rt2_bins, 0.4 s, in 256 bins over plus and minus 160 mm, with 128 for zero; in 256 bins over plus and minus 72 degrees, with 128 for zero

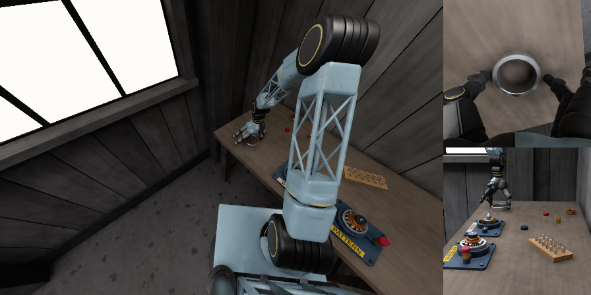R 672 56 896, 0 0 -100, -25 97 0, 112, tips 0 -69 176, 30 125 157, 0 67 178, -30 125 157. Base. Camera 13 210 1689, 58 5 -81, 9 -100 0

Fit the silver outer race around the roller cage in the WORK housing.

0 128 128 127 128 128 128 80 128 133 128 128 128 128 128 124 128 128 128 128 128 128 128
